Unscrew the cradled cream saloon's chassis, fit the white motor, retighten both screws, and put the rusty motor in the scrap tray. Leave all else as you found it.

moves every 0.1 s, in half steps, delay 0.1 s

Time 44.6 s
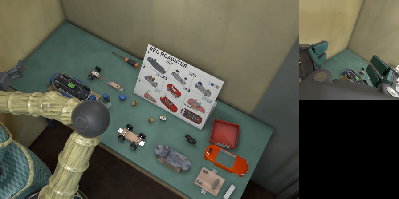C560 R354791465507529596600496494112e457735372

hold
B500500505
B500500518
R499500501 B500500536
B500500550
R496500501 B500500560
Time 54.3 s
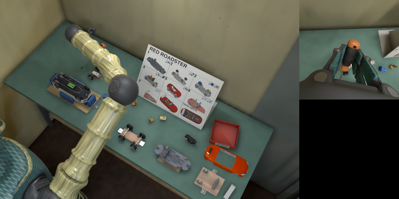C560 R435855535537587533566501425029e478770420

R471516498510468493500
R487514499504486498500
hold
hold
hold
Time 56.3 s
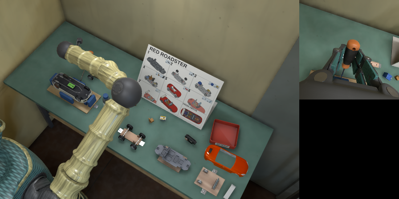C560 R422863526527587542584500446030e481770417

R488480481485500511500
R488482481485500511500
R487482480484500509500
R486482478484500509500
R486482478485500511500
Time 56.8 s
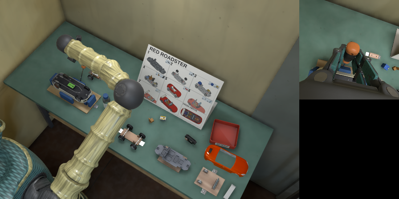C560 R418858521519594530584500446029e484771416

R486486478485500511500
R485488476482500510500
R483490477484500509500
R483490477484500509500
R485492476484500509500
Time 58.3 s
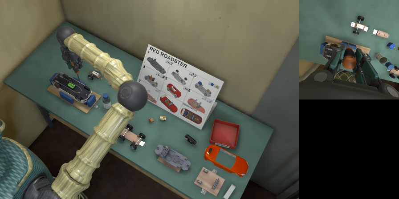C560 R409852506500600500584500446029e487775416

hold
hold
hold
hold
R502484504498502501500
R506462508498506501500e498492496
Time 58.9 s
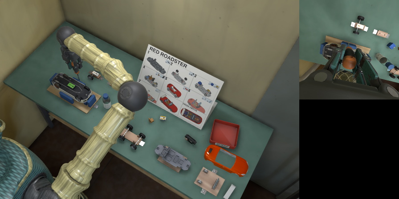C560 R410852506500600500584500446028e487775416

R503428507500522500500e490472487
R490406502500540500500e475450483
R446420497499556498500e447440495
R404454494499566498500e423440514
R380488496497570499500e409450527
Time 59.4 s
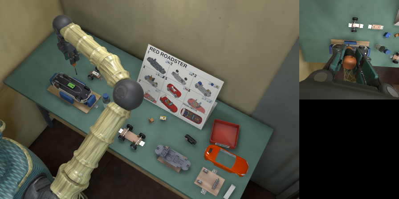C560 R406834507499600499566500425028e481766414

R382506495496564500500
R415518496498546501500
R449522498501526502500
R480516498499512503500
hold
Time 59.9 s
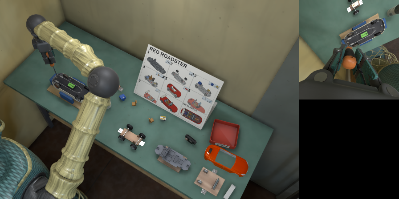C560 R380835506500600498522498403028e461757420

hold
hold
R500500500502490499500
R500502500502478499500
R500506500500460500500
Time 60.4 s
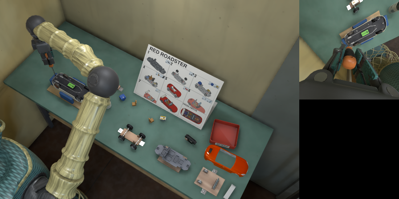C560 R380836506499600498523498403028e461757421

R500508500500442500500
R503508501500436500500
R503508501500438500500
R501506502502452499500
R500504500502470499500
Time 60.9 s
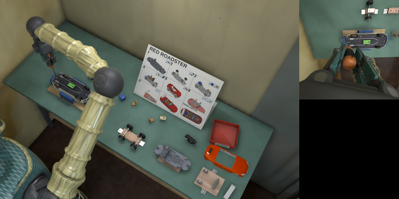C560 R380838506500600498568498426028e465764424

R499508498500486500500
R500516500500492500500
R500514500500470500500
R500506500500446500500
R500504500500460500500
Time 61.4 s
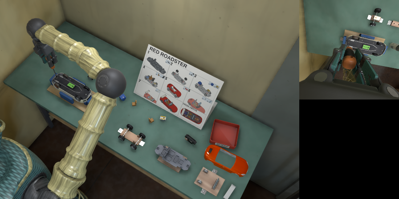C560 R380840506501600499583498445028e467768426

hold
hold
hold
hold
hold
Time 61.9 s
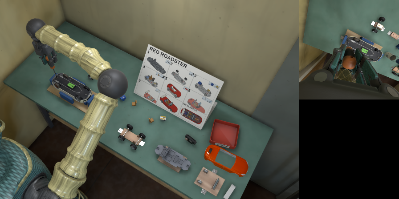C560 R380840506501600499592498460028e468770427

R500504500499454498500
R500502500499410498500e519544518
R501504502500394500500
R501504502498394501500
R500502500500392500500
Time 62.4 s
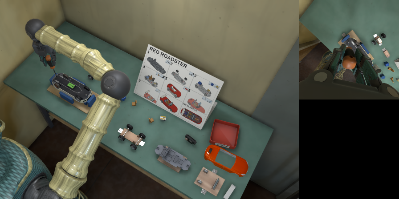C560 R380840507502600500599498513028e471776429

R500504500500392500500
R501504502500392500500
R501504502500392500500
R500504500500394500500
R500504500500396500500e512542512
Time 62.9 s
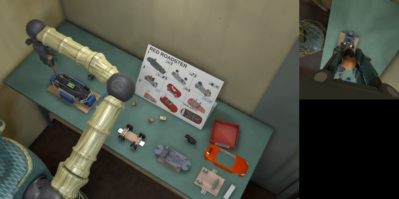C560 R380840507502600502541498591028e475787433

R500502500500396500500
R500504500500398500500
R500504500500398500500
R500504500500398500500e507540512
R500504500500396500500
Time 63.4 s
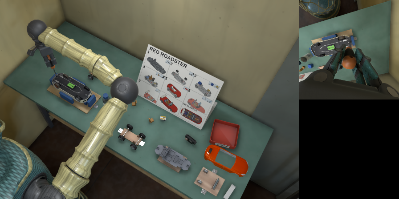C560 R380840507499600503447497585028e478796435

R500504500500396500500
R500504500499396498500
R498504501499398498500e499534512
R498504501500422500500
R500504500500462500500
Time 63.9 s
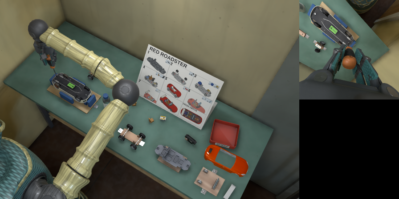C560 R380840507498600501400498504028e478805438

R499504498500490500500
hold
hold
hold
R500492500e497486497
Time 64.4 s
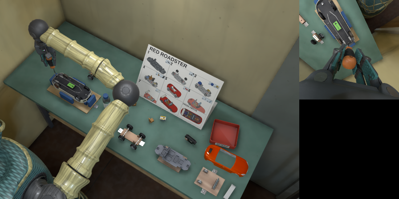C560 R380840507497600501401498487028e478807439

R500484500499506498500e496464491
R497484499500538500500e497446484
R497490499500570500500
R500496500500588500500
R500496500501598502500
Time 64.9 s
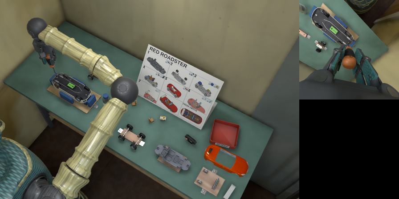C560 R380838507499600502403498523028e477798436

R499496498501600502500
R499494498498600501500
R500498500498600501500
R499498503500602500500
R499498498500602500500
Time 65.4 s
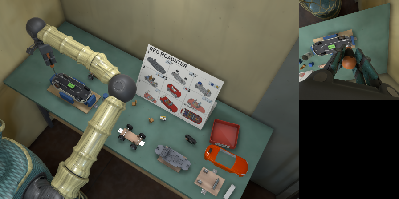C560 R380837507500600502463498593028e476787432

R499498498501604502500e488466488
R500500500501606502500
R500500500498606501500
R497498499498606501500
R497498499500606500500
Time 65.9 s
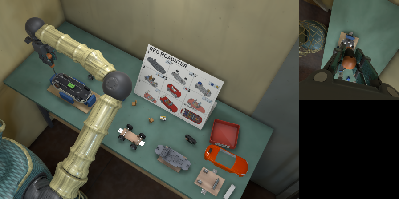C560 R380837506502600501558498581028e472776429

R500498500500606500500
R500498500500606500500
R500500500500602500500
R500500500500596500500e482472488
R500498500500592500500e488480492
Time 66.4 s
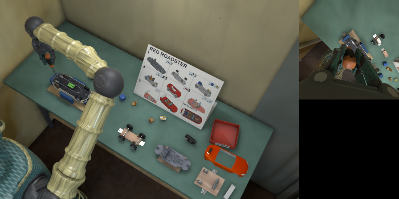C560 R380837507502600499600498496028e465764424

R499500498500596500500
R497498499500600500500
R497498499501604502500
R498498501501608502500
R500500500498606501500
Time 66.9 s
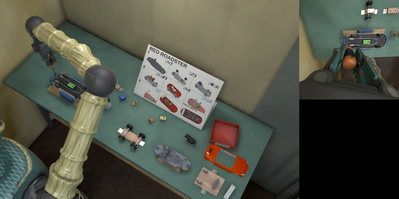C560 R380837506500600498555499416028e458755420

R497498499498600501500
R497498499500566500500
hold
R503500501500504500500
hold
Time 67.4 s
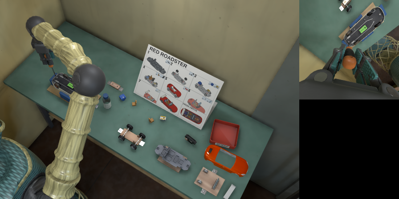C560 R380837506499600498498498400028e450746415

hold
R500506500500502500500
R502512504499504498500
R502516504
R501516502500498500500
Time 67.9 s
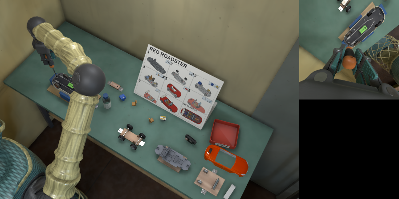C560 R380839507499600498495498400028e450746416

R499510498500478500500
R500504500500452500500
R500504500500426500500
R500504500500408500500
R503504501500400500500
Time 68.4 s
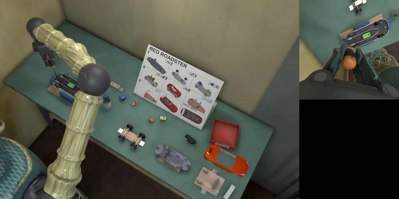C560 R380840507501600498537497407028e454751419

R503504501500398500500
R503504501500396500500
R503504501502398499500
R500504500502396499500
R501504502502396499500
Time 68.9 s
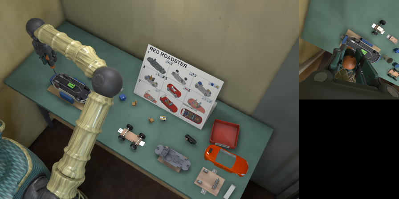C560 R380840507502600499597498477028e463763424

R501504502502398499500
R503504501502398499500
R501504502502396499500
R502504504502396499500
R501504502502398499500
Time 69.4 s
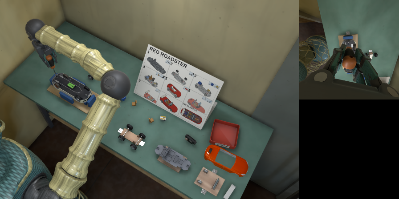C560 R380840507502600501573498568028e470775429

R501502502502398499500
R501502502502398499500
R501504502502398499500
R501504502503396501500
R501502502503396501500
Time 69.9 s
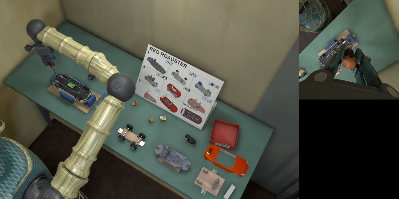C560 R380840507501600502486498599028e475785432

R501502502503398501500e514544511
R498502501502396499500
R500502500502396499500
R500502500503402501500
R500504500501436502500
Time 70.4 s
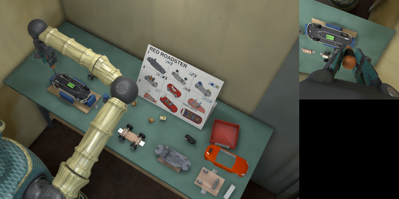C560 R380840507498600502411498545028e477795435

hold
R498502501500494500500
hold
hold
R500492500
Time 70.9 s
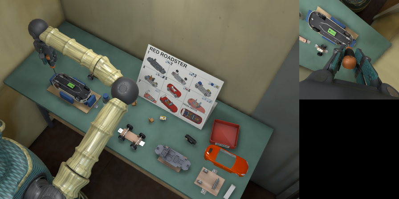C560 R380840507498600501404498527028e478798436

R500484500500508500500
R500486500500544500500
R500492500500582500500e499476492
R500494500501596502500
R498496501501600502500
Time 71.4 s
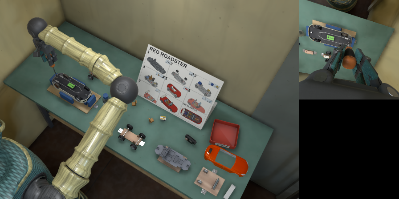C560 R380838507498600502423497563028e477794435

R499496498500604500500
R497494499500606500500
R498496501500606500500
R500500500498606501500
R499500498498606501500
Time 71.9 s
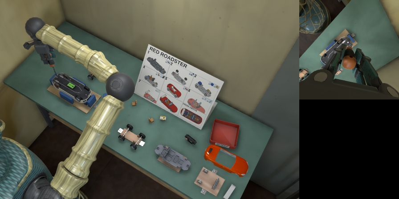C560 R380837507501600503511497599028e474783431

R500498500500606500500e484464488
R500498500500606500500
R500498500501606502500
R500498500500606500500
R497498499500604500500
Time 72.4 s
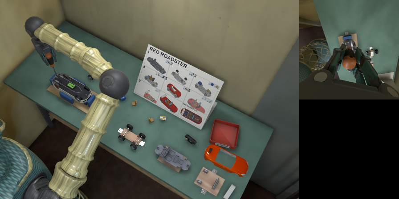C560 R380837507502600501590497543028e469772427

R497500499500606500500
R497500499500606500500
R500498500500606500500
R500498500500606500500
R497500499501606502500
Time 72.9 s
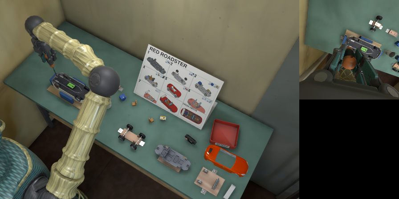C560 R380837507502600498584497446028e461759423

R497500499500606500500
R500498500500608500500
R500498500500606500500
R500498500498606501500
R498498501500602500500
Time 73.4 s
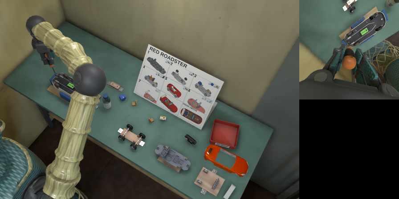C560 R380837507499600497499497400028e450747416

R498500501500570500500
hold
R502500499500504500500
hold
hold
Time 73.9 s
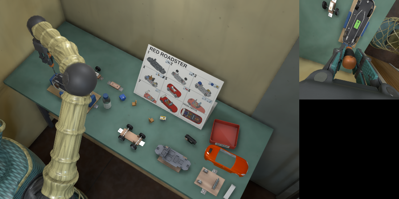C560 R380837507498600498458497409028e443741412

R500504500500500500500
R503512501500502500500
R503516501
R500516500
R500512500500480500500
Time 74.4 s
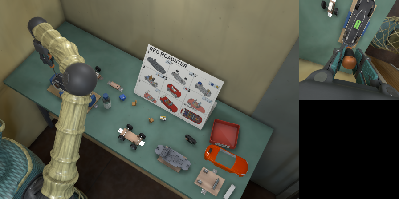C560 R380840507498600498458497409028e443741413

R500506500500454500500
R500504500500428500500
R502504499500408500500
R503504501500400500500
R503504501500400500500
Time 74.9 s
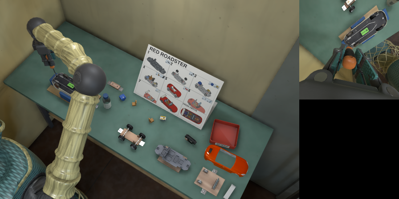C560 R380840507500600498516498401028e450747417

R503504501500398500500
R503504501502396499500
R503504501502398499500
R503504501502398499500
R501504502502398499500
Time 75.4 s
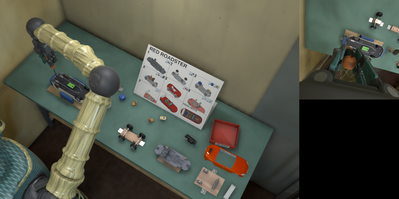C560 R380840507502600498590498457028e461760423

R501504502502396499500
R501504502502396499500
R503504501502398499500
R503504501502398499500
R503504503502398499500
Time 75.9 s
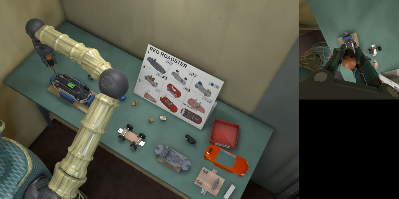C560 R380840507502600501587498550028e469772428

R502504504502398499500
R502504504502396499500
R501504502502398499500
R501504502503398501500
R501504502503396501500
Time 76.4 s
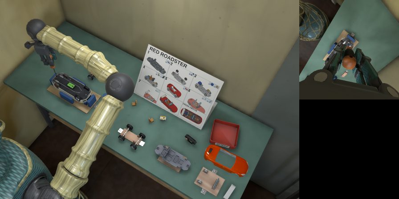C560 R380840507501600502509498600028e474783431

R501504502503396501500
R501504502502398499500
R500502500503398501500
R500504500503398501500
R500504500500398500500e506546515
